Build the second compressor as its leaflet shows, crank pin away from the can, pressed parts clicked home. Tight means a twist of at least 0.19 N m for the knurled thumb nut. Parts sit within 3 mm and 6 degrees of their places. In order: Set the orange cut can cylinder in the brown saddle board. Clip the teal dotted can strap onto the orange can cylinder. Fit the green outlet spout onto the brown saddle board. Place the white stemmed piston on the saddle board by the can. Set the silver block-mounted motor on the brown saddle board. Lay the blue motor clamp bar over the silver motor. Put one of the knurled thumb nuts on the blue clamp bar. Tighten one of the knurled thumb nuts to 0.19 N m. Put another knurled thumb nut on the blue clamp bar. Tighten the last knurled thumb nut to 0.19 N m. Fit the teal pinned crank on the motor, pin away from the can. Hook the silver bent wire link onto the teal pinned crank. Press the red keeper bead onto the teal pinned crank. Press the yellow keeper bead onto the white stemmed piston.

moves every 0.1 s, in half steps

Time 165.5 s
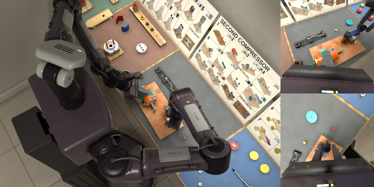C567 R518859362500600500472500404032e540753302 L486859400565576500500500400000e405775465

R500498500502394500500e498472514
R498500498500394500500
R500498498500396500500
R500498498500396500500
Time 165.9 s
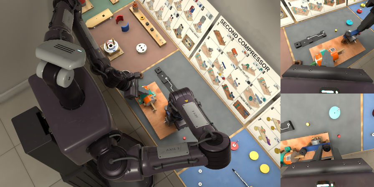C567 R518859362500600500541500409032e540747305 L486859400565576500500500400000e405775465

R500500498500396500500e500488504
R500500500500396500500
R500500498500396500500e500506500
R500498498500396500500
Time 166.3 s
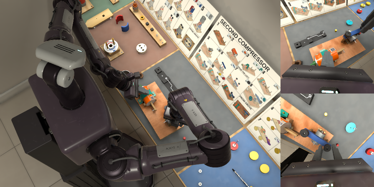C567 R518859362500600500595500467032e540746307 L486859400565576500500500400000e405775465

R500498498500396500500e500506498
R500498500500394500500
R500500498500394502500e500506498
R500498498500396502500
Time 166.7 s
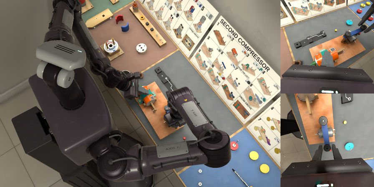C567 R518859362500600499584501555032e540746306 L486859400565576500500500400000e405775465

R500500498502396500500e500498500
R500498500502394500500e500498502
R498500498500396500500
R500500498500396500500
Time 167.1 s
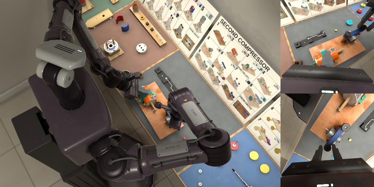C567 R518859362500600500518500598032e539744307 L486859400565576500500500400000e405775465

R500498498500420500500
R500498498500462500500
hold
hold
R500500498500502500468
